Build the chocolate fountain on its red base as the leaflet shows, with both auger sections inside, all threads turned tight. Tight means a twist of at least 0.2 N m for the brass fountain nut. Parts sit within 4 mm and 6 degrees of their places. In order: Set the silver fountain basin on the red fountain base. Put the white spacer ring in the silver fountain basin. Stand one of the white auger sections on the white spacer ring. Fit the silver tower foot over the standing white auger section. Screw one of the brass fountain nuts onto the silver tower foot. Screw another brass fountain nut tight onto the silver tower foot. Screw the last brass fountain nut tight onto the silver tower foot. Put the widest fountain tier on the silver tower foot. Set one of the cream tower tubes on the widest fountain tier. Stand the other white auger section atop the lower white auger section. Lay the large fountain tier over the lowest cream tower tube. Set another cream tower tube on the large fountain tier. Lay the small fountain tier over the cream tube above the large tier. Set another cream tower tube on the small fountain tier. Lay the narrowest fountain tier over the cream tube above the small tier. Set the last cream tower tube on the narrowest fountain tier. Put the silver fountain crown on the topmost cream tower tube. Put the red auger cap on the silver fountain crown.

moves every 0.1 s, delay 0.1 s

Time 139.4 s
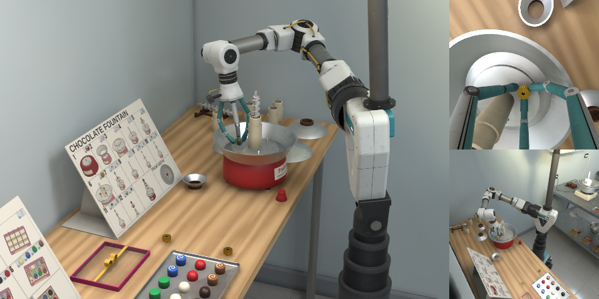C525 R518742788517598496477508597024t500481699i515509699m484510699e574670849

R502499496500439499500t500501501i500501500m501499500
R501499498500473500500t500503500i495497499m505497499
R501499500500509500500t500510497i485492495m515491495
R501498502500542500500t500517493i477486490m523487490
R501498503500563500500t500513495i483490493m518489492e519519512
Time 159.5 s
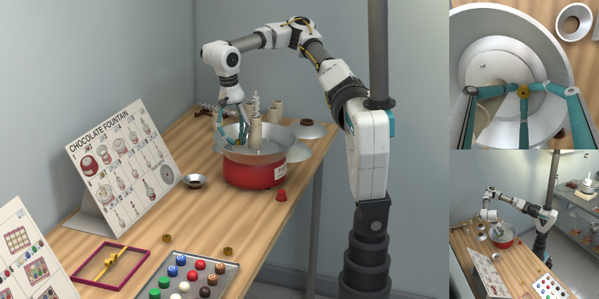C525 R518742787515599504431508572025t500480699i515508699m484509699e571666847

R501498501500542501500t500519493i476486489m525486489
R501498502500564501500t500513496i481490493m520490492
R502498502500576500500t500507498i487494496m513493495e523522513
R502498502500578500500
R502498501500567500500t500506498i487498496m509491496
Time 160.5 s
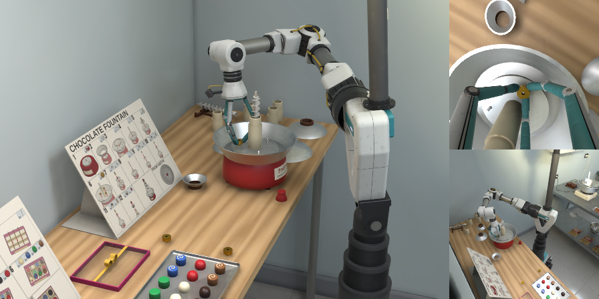C525 R518742788509599488539508592019t500483698i514504698m487511699e580675852

Ri484502495m510483494
Rt500507498i483502495
R502498498500499500500t500505499i489499497m509489496
R501498497500491500500t500502499i496500499m503496499
R501498497500479500500t500499500i501500500m500501500
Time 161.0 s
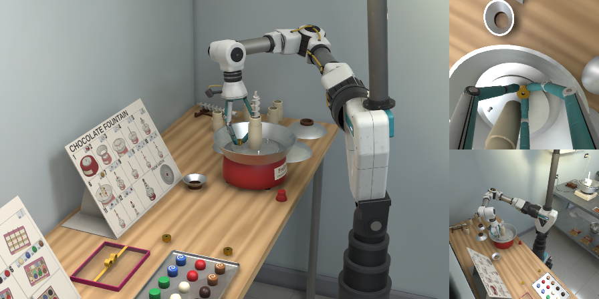C525 R518742788509599488540508591019t500484698i513505698m486510699e580675852

R500499496500458500500t500499500i501501500m499501500e486489494
R500499496500440500500t500499500m499500500e480486491
R500499496500427500500e477484489
R500499496500422499500e478486490
R501499496500427500500
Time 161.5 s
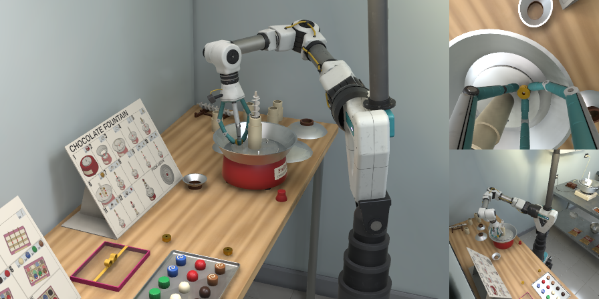C525 R518742787515599497467508594023t500482698i516507699m485511699e573669848

R502499496500439500500t500499502i501503501m500498501
R501499498500472500500t500500501i496500500m503496499
R501498499500508500500t500508498i486494496m513491495
R500498501500542500500t500515494i478488491m522487490
R501498502500564500500t500508497i487493495m513492495
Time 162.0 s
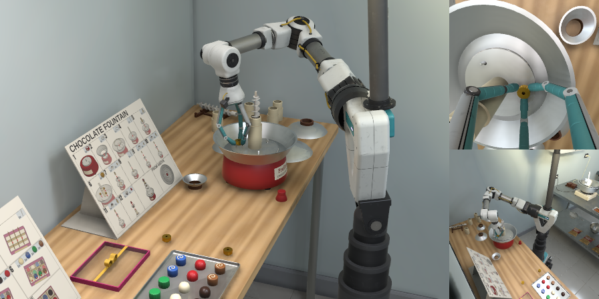C525 R518742787515599503434508575020t500483698i514506699m486509699e570666847

R502498502500576500500t500505498i490497496m510493496e523522513
R503498502500579500500t500503499i489501497m507491497
R503498501500574500500i488504497m504488497
R503498501500561500500t500503499i493502498m503492498
R503498499500528500500t500501500i497501500m500496500
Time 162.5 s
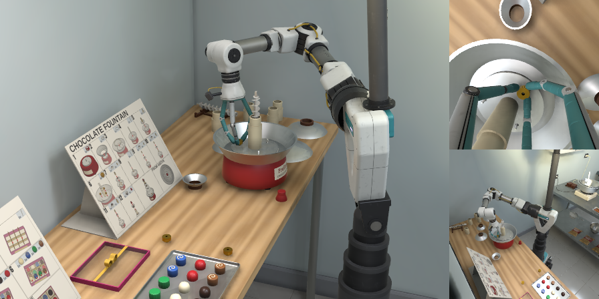C525 R517742788511599489523508597018t500483698i512505698m490513698e578673851

R502498497500492500500t500500499i503497500m498500500
R500498495501458500500t500499500i503499501e485488494
R500499495501436499500i502499500m497499500e477483490
R500499495501424499500
R500499495500421499500
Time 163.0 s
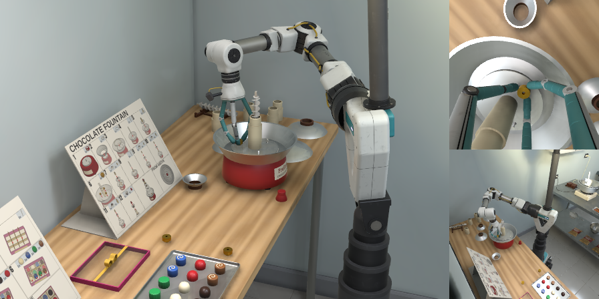C525 R518742788514599493498507600023t500481698i517503699m488514698e577672850

R501499496500426500500t500501500i499499499
R501499496500439500500t500499502i498506501m495497501
R501499498500472500500t500498501i496504500m498495500
R501499500500508500500t500506498i487498497m509490497e503506503
R501499502499542500500t500515494i479489491m520487492
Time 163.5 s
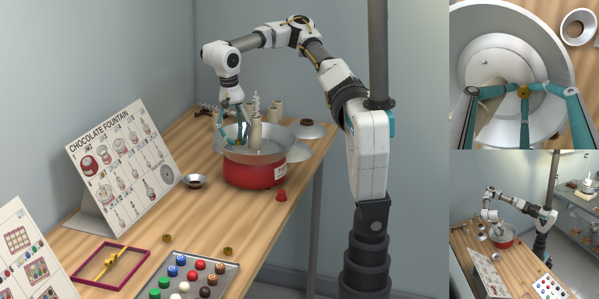C525 R518742787515599505429507570024t500480699i515507699m484510699e570665846

R502499502499564500500t500516494i477488490m523486490
R502498502500576500500t500514495i478491491m520486491
R503498502500578500500t500510497i481496494m514486494e525525513
R503498501500567500500t500507499i483502496m507485496
R503498500500551500500i483507496m503482496
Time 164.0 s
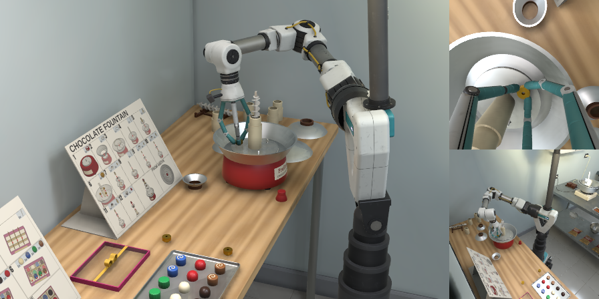C525 R518742788513599492504507600018t500484697i514498698m492514697e576670850

R502498500500532500500t500508498i482508496m502479496
Rt500507497i484511496
Rt500505498i487511498m501480497
Rt501503499i491512499m499483498
Rm498484498
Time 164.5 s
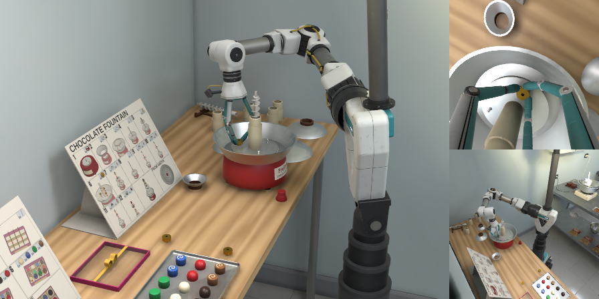C525 R517742788509599488540508591017t500484697i512497697m492514697e580675852

Rt501502499i491511499
R503498496500500500500t500503499i495500499m499490499
Rt500502500i500496500m500497500
Rt500501500i503496500m500502500
Rt500500499i503496500m499502500
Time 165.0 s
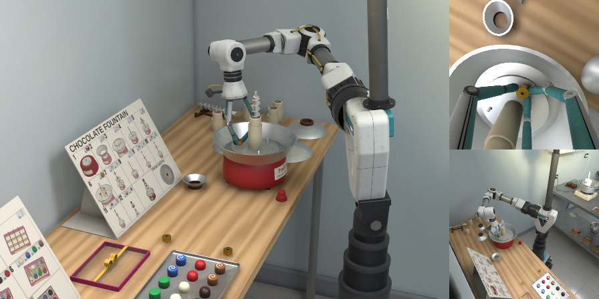C525 R518742788509599488541508591020t500482698i509511698m491513698e580675852

R501499497t500499500i503496500m498501500
Rt500498500i503496500m497501500
Rt500497500i503495499
Rt500499500i502495499
R501499499500497500500t500502500i500496499
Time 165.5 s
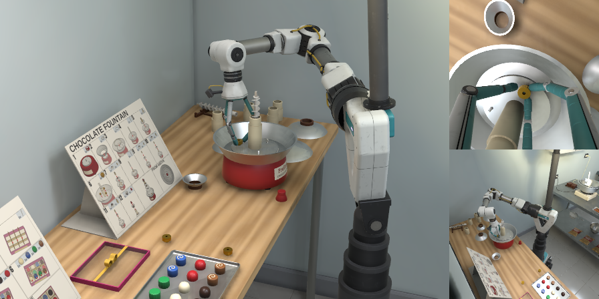C525 R518742788509599488540508591026t500479698i515508699m488516698e580675852

R501499498502482501500i499496499
R501499497503463503500
R500499496503445503500e486488494
R500499496501434502500i498499499m501500500e485488493
R501499497501430502500e488493495
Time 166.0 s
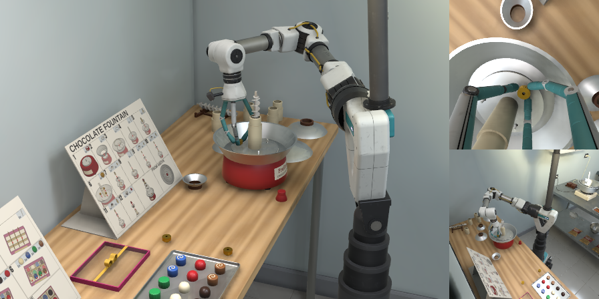C525 R518742787510599494503506600024t500482698i516505698m488516698e578672851

R502499497500433503500t500499502i501504502m496494502
R502498497500450503500t500501502i502505502m497492502
R502498498t500503501m499493501
Rt500505498i493498498m505495498
Rt500510496i485492495m514492494
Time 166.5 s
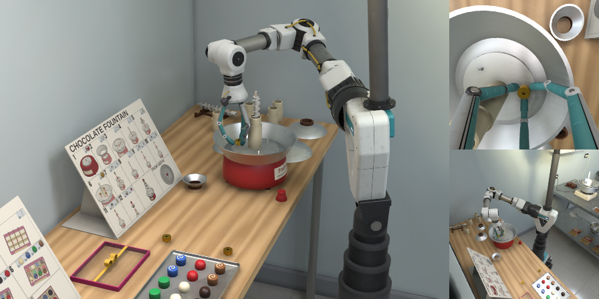C525 R518742787509600501438505579024t500483700i517509699m484509700e574669849

Rt500507497i489494496m511494495
Rt500508497i489494496m513493495
R500498499500505501500t500511496i487492495m515491494
R500498500500510501500t500513496i484491494m518490493
R500498500500515500500i484490494m518489493
R500498500500517500500t500514495i482490493m519488492
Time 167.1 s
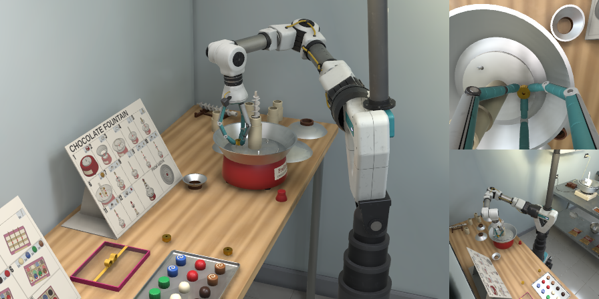C525 R518742788509600501441504581019t500484698i513507698m486509699e575669849

R500498500500518500500t500517494i479490491m521487491
R500498499500518500500t500518493i476489490m522486490
R500498499500518500500t500519493i474489490m522485490
R500498499501518500500i474490490m521484490
R500498500501518500500i474491490m521483490
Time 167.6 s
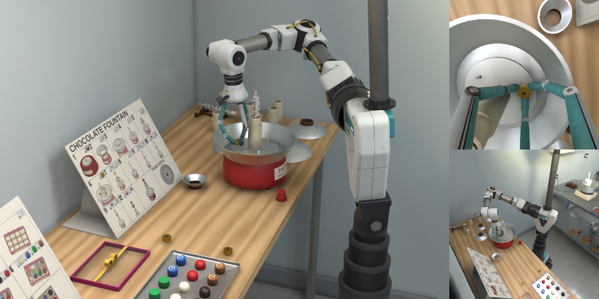C525 R518742788509600499459505591018t500484698i514505698m488510699e576670849

R501498500500518500500t500515495i479495493m517484492
R501498500500518501500t500511497i483499495m512485494
R501498500500518501500t500513496i480499494m514483493
R502498500500518500500t500515495i478499492m515481491
R502498500500517500500t500516495i476499492m517479491
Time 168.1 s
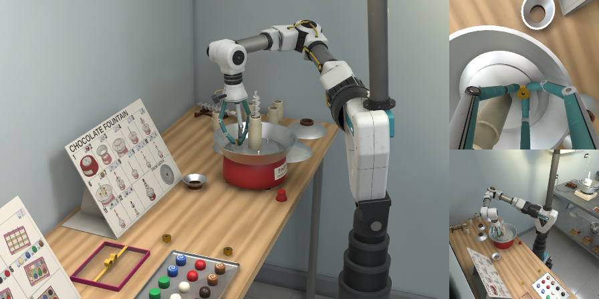C525 R518742788508600497481504598018t500484698i513503698m488511699e577670850

R502498500500517500500i477500492m515479491
R502498499500517500500t500515495i477501492m514478491e504509503
R502498499501513500500i477502493m513478492
Rt500514496i477503493m512477492
Ri478504493
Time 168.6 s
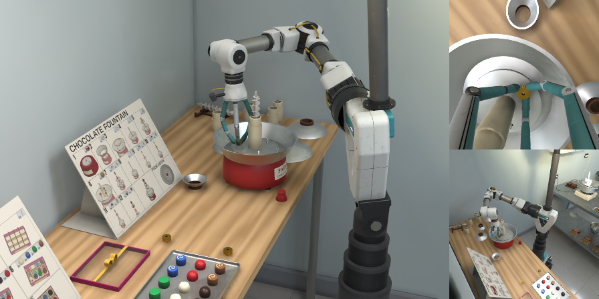C525 R518742788508600495504504600017t500484698i513502698m488511699e578672851

Rt500513496i478505494m511477492
hold
Rt500512496i479505494m511478492
Rt500509497i487498496m509485495
Rt500503499i495501499m503495499
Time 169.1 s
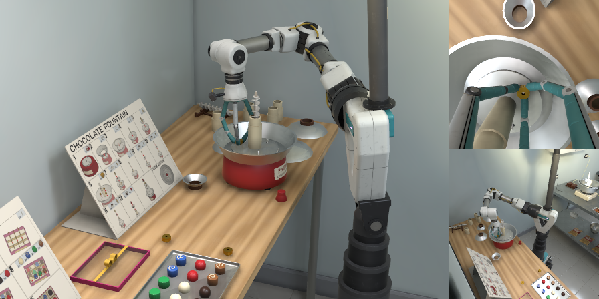C525 R518742788508600496506504600018t500484698i513503698m486509699e578672851

Rt500499500i500501500m500501500
Rt500499500i501502500m499501500
Rt500498500i501502500m498501500
Rt500498500i501502500m498501500
R501499499t500496500i502503500m497502500
Rt500498500
Ri503502500m498501500
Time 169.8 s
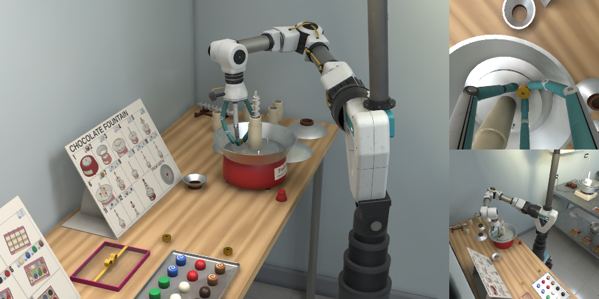C525 R518742788508600496506504600026t500480699i517505699m484511699e578672851

Rt500499500i502503500m498500500
Ri502504501
Rt500498501i501504501m498500500
Rm499500500
hold
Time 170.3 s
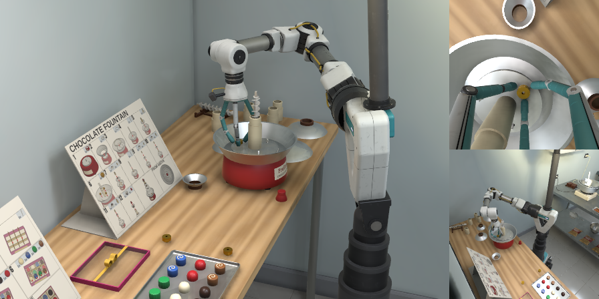C525 R518742788508600496506504600033t500477699i520511700m480512699e578672851

hold
R500499498499488498500t500501500i499500500m500499500
R500499498498475497500
R499499497498462497500
R500499497499454498500
R501498497500452501500
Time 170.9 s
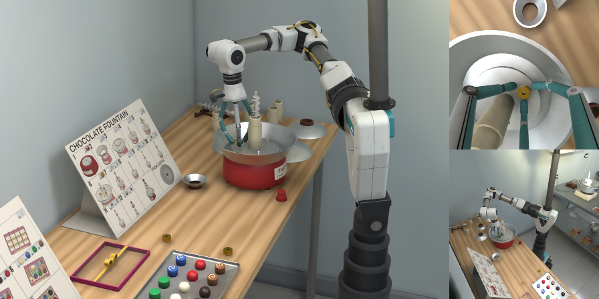C525 R518742788511599497481506598032t500478700i519511700m480511699e575669849

R502498498500454503500t500503500m502499500
R502499498500467503500t500505500m504498500e501506502
R502499499500480502500t500505500m504498500
Rt500504500m504498500
Rt500503499i495497499m503498499
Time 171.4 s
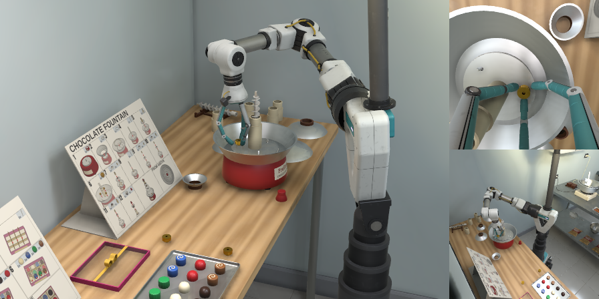C525 R518742787509600501439505579027t500482700i519511700m483510699e574669849

Rt500511496i485491495m513493495
Rt500515494i480488492m518489492
Rt500511496i489494496m513492495
R500498499500501501500t500512496i489493496m514491495
R500498499500506501500t500513496i487492495m516490494
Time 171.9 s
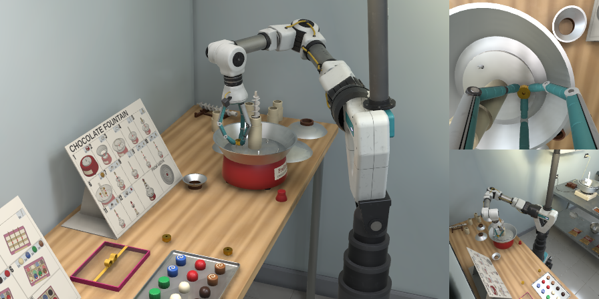C525 R518742787509600502436505577019t500485699i513508698m486509698e574669849

R500498500500511501500m516489494
R500498500500515500500t500515495i485491494m517488493
R500498500500517500500t500517494i483490493m518487492
R500498500500517500500t500519493i480490492m520485491
R500498500500518500500i479490492m520483491
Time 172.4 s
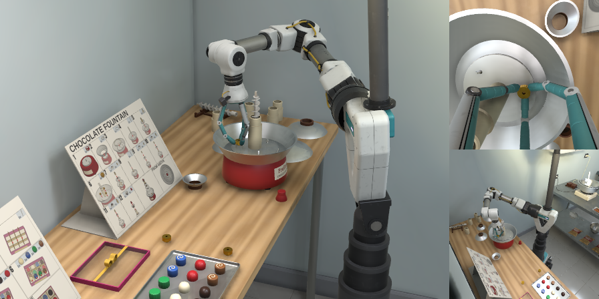C525 R518742788509600500449504586018t500484699i514506698m488509698e575670849

R500498499500518500500i478491492m518482491
R500498499500518500500t500518493i478492492m516482491
R499498499500518501500i478494492m514481492
R499498499500518501500
R499498499500519501500t500518494i477495492m513479492
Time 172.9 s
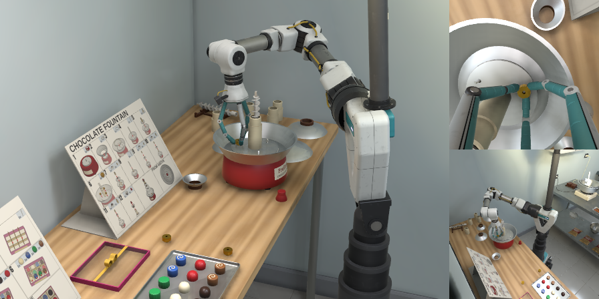C525 R518742788509600498471504596019t500484699i515505698m490510698e576671850

R499498499500519500500t500519493i475495491m514477491
R499498499500519500500
R499498500500519500500
R499498500500519501500i474496491m519487491
R499498500500518501500
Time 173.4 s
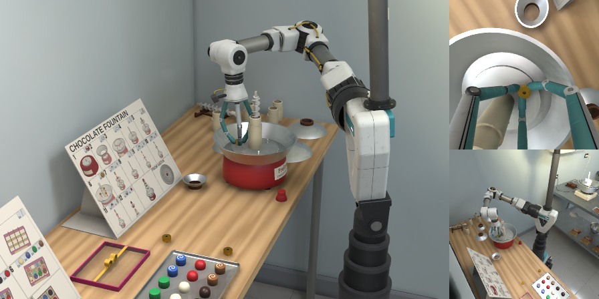C525 R518742788509600496492505600018t500485698i516505698m486504698e577671850

R499498500501514501500
hold
Rt500519493i475498491m522484489
R501498500500502500500
Ri475499491m524483489
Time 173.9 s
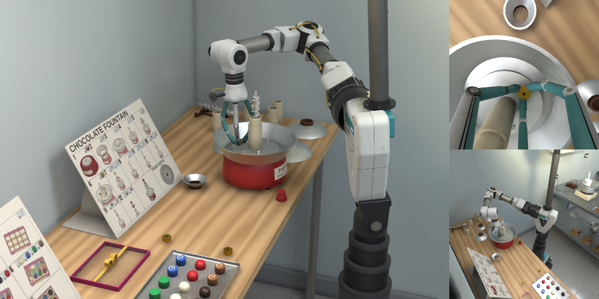C525 R518742787507600496506504600018t500486698i514504698m485506698e578672851

hold
Rt500514496i482496494m518487492
Rt500505499i493500498m506495498
Rt500499500i500501500m499500500
Ri501501500m499501500
Rt500499499i501501500m499501500
Rt500499500i502502500m498501500
Rt500498500i502502500m498501500
Rt500498500
hold
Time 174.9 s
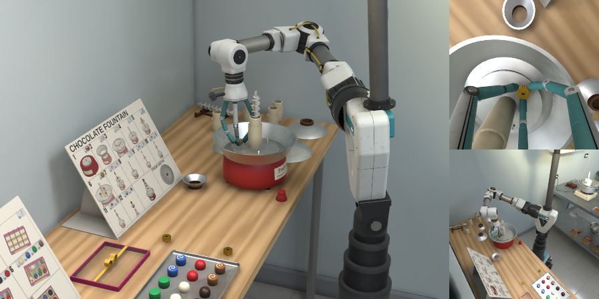C525 R518742788507600495506504600026t500481698i517506698m481508699e578672851

Rt500498500i502502500m499501500
Rt500498501i502503501m499502500
Rt500497501i502504501m499503500
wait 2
R501499498499487498500t500502500i497499500m503499500
R500499498499474497500t500507499i491496498m509495498e491498497
R500499498499462497500t500501500i499500500m501500500
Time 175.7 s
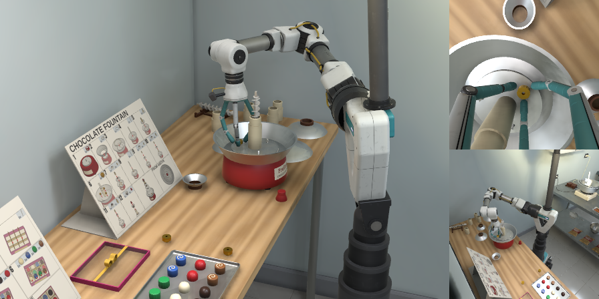C525 R518742788508600495504504600032t500478699i519511699m480511699e578672851

R499499497500455498500t500498501i503502501
R501499497500452501500t500496501i506503502m496503502
R502498497500454503500t500502500i499499501m501499501
R502498498500466503500t500505500i496497500m504498500
Rt500505500i495497500m505497500
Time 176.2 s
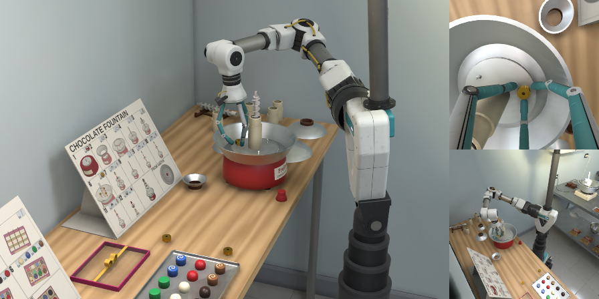C525 R518742787511599500451505587031t500478700i519511700m481511700e574669849

Rt500502500i496498499m504498499
Rt500508497i489494496m511494496
R501499499
R501499499500501500500t500508497i490494496m511494496
R501499499500505500500t500509497i489494496m512493496
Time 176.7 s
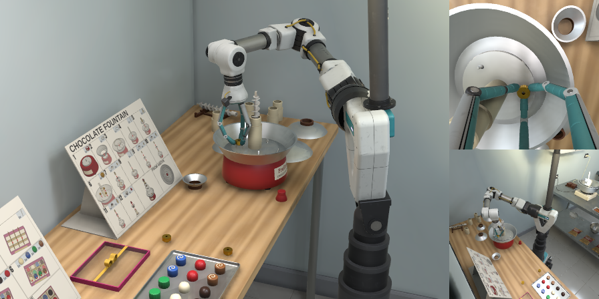C525 R518742787509600502437504577020t500484699i514508699m486508699e574669849

R500498500500510500500i488493495m513492495
R500498500500514500500t500510497i487493495m514492495
R501498500500517501500m513492495
R501498500500518501500m513491495
R501498500500518501500t500511497i485495495m513490495e506509504
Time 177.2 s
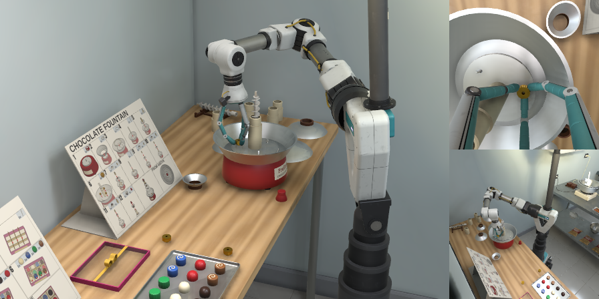C525 R518742788509600501446504584019t500484699i514506699m487509699e575669849

R501499499500518500500t500513496i482494494m514488494
R501499499500518500500t500514495i480494493m515487493
R501498499500518500500t500515495m514486493
R500498499500518500500t500514495m513485493
R500498499500517500500m511484494
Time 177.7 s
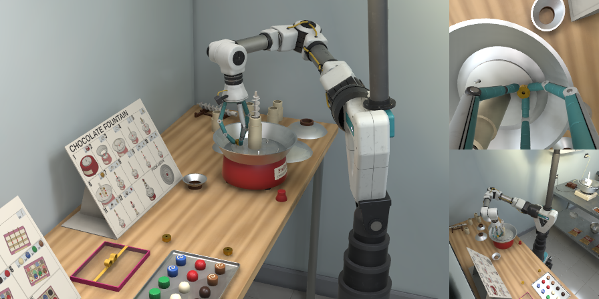C525 R518742788509600498468504595018t500484699i514506699m489510699e576671850

R500499499500518500500m511483494
R501499499500518500500i481495494m510482494
R501498499500518500500i481496494m509480494
R501498499500518500500
R502498499500517500500t500515495i481499494m509477493
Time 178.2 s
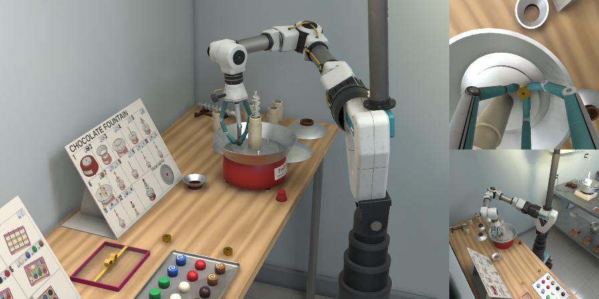C525 R518742788508600496490504599018t500483699i513504698m490512699e577671850

R503498499500513500500t500513496i484500495
Ri485502496m509478493
Rt500512496m508478493
Ri486503496m508479494
Rm507479494
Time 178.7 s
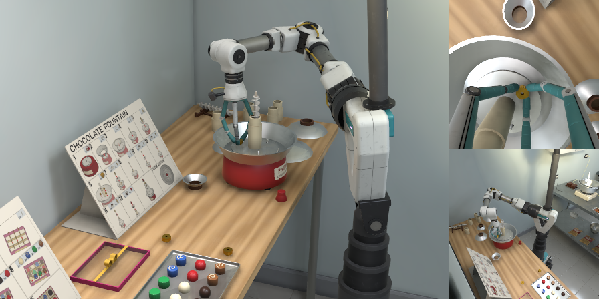C525 R517742788507600495506504600017t500483699i511505698m489512699e578672851

hold
Rt500510497i490500497m506484496
Rt500503499i497500499m502495499
Rt500499500i501500500m499500500
R503499498t500499500m498500500
Rt500498500i501501500m497500500
Rt500498500i501501500m497500500
Rt500495500i504504500m494501500
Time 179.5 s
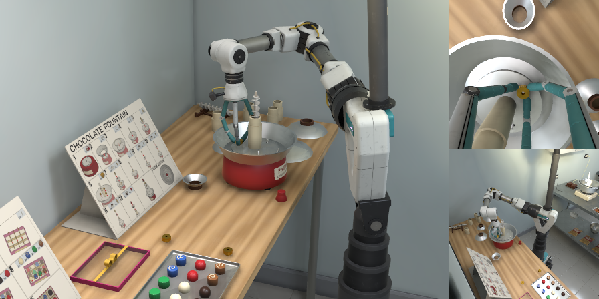C525 R518742788507600495506505600023t500481699i514506699m487514699e578672851

Rt500497500i506505500m494500500
Ri505505500m495499500
Rm497498500
Rt500499501i500501501
hold
Rm500499500
hold
